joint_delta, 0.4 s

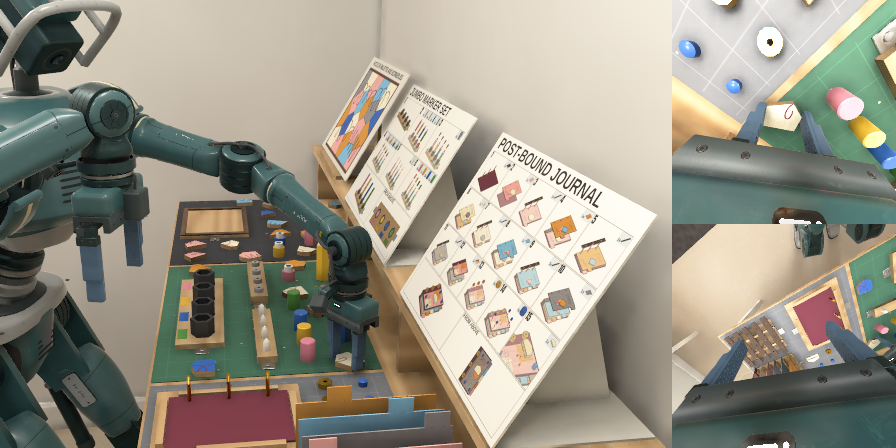R joints 111 81 -83 127 -71 109 -131, 311 -331 290, 1 0 -100, 0 100 0, 110. L joints 81 -7 -106 35 -83 74 -89, 576 -6 19, -1 0 -100, -75 66 1, 48. Torso joints 389. Base. Camera 691 -1165 652, -11 94 -31, 99 12 2

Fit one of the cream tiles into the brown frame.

L507505502511501504505493
